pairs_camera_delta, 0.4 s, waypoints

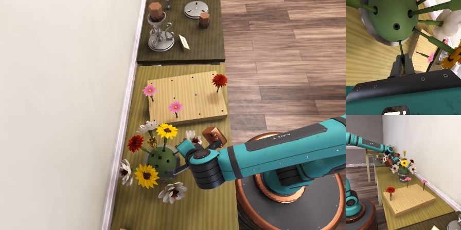R 40 127 748, -23 -7 97, -61 -77 -20, 10. Base. Camera 888, -9 -44 -89

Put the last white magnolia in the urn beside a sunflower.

position x=-11 y=+7 z=+5 rotation rx=-0.1 ry=+0.0 rz=+0.0 grip=-10 | base forward=+0 left=+0 turn_left=+0.0
